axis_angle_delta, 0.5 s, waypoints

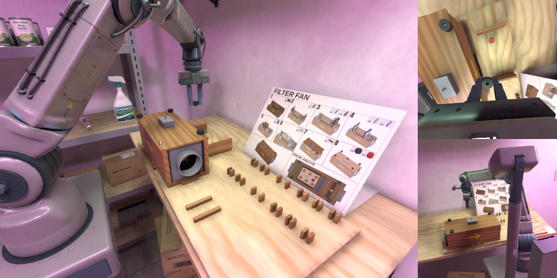R 555 213 227, 1 0 -100, 97 -23 1, 25. Base. Camera 210 -458 416, 46 78 -42, 85 -53 -4

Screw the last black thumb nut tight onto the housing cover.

position: -17.0 -11.5 -0.2; rotation: -0.02 0.01 1.00 34.0; gripper: 0.0
base: 0.0 0.0 0.0
